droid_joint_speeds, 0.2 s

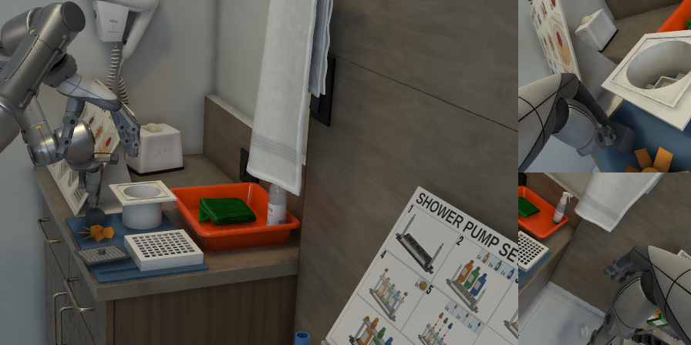R joints 59 76 -23 114 -105 95 -135, 553 -294 362, 0 0 -100, 100 0 0, 104, tips 9 -10 133, 25 112 135, 7 113 135, -11 113 131. L joints 76 43 -93 107 58 -105 152, 639 208 65, 3 7 -100, -36 -93 -8, 0, tips 17 -40 133, 18 -57 135, 7 -48 73, -11 -43 65. Torso joints 712. Base. Camera 293 -1726 818, 35 88 -32, 93 -35 6

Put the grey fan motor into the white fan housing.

[0.00, 0.00, 0.00, 0.00, 0.00, 0.00, 0.00, 0.00, 0.000, 0.000, 0.000, 0.000, 0.000, 0.000, 0.000, 0.000, 0.000, 0.000, 0.000, 0.000, 0.03, 0.01, 0.02, 0.02, 0.04, -0.03, -0.04, 1.00, -0.003, 0.015, 0.007, -0.005, -0.013, 0.005, 0.000, 0.000, -0.005, 0.000, -0.002, -0.005, 0.001, 0.000, 0.000, 0.00]
